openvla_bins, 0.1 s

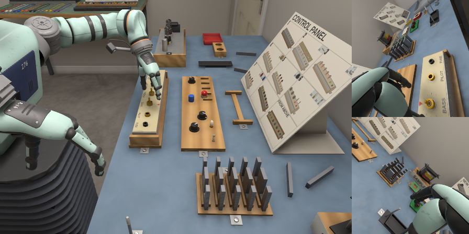R -160 69 353, 1 81 59, 100 0 -2, 81, tips 13 -10 103, 18 89 104, 3 90 105. L -74 -78 740, 1 81 59, -63 -45 63, 43, tips 13 -1 105, 13 -77 106, 5 -36 62. Base. Camera 457, -1 -81 -59

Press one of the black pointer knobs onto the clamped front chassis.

128 128 128 128 128 128 255 128 128 128 128 128 128 128 128 128 139 127 125 128 135 133 97 128 125 129 128 131 128 128 128 128 128 128 128
